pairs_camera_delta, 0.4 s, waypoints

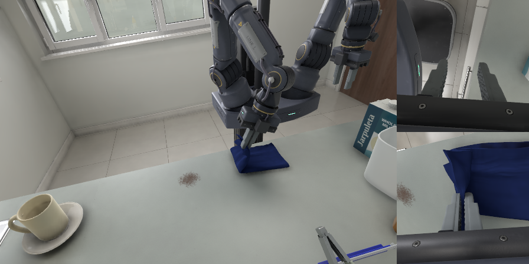R 153 41 665, -27 81 52, 96 18 22, 5. L 527 -180 762, 12 82 56, 28 52 -81, 40. Camera 497, -12 -82 -56

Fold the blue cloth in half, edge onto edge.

R: position x=+53 y=+2 z=+7 rotation rx=-0.9 ry=-5.9 rz=+8.7 grip=+1 | L: position x=+0 y=+0 z=+0
